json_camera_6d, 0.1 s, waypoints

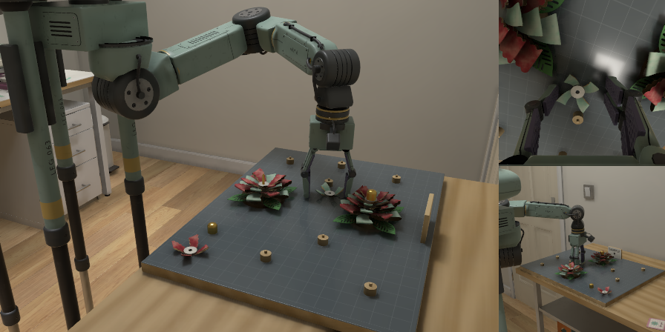R 160 44 955, 0 92 39, -99 -5 11, 69. Base. Camera 449, 0 -92 -39
{"arm": {"position": [0.160, 0.044, 0.955], "rotation": [-0.117, 0.385, -0.915, -0.993, -0.046, 0.108], "gripper": 0.069}, "base": [0.000, 0.000, 0.000]}

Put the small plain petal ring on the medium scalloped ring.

{"arm": {"position": [0.160, 0.043, 0.956], "rotation": [-0.108, 0.386, -0.916, -0.994, -0.036, 0.101], "gripper": 0.077}, "base": [0.000, 0.000, 0.000]}
